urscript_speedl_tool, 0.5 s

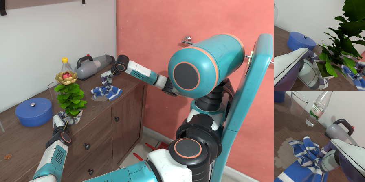R -154 635 967, 0 100 0, -84 0 54, 0, tips 16 41 122, 21 53 120, 3 48 123, -12 47 120, -27 48 106. L -284 615 671, 38 34 86, 91 2 -41, 54, tips 15 -10 123, 21 -81 123, 5 -77 124, -12 -73 120, -28 -74 108. Camera 659, 3 56 83, 100 -6 0

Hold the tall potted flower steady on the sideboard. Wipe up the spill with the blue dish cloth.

speedl(in_tool([-0.196, 0.024, -0.070, 0.00, 0.00, 0.00]), a=5) # right
rq_move(255) # right
set_thumb([0.000, 0.000, 0.000]) # right
set_index([0.000, 0.000, 0.000]) # right
set_middle([0.000, 0.000, 0.000]) # right
set_ring([0.000, 0.000, 0.000]) # right
set_little([0.000, 0.000, 0.000]) # right
speedl(in_tool([0.000, 0.000, 0.000, 0.00, 0.00, 0.00]), a=5) # left
rq_move(148) # left
set_thumb([0.000, 0.000, 0.000]) # left
set_index([0.000, 0.000, 0.000]) # left
set_middle([0.000, 0.000, 0.000]) # left
set_ring([0.000, 0.000, 0.000]) # left
set_little([0.000, 0.000, 0.000]) # left
